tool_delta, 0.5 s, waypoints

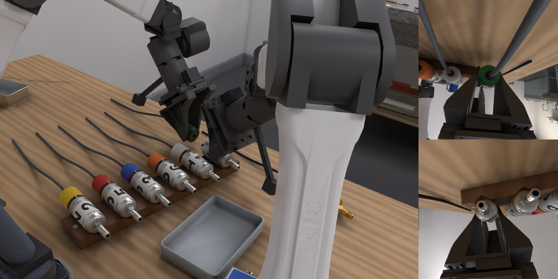R 56 429 665, -49 69 53, -73 1 -68, 31. L -7 437 748, 49 76 -43, 67 -2 74, 31. Camera 1267, 4 51 86, 100 -8 0

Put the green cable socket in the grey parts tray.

R500494503502500501516 L500500500500500500490
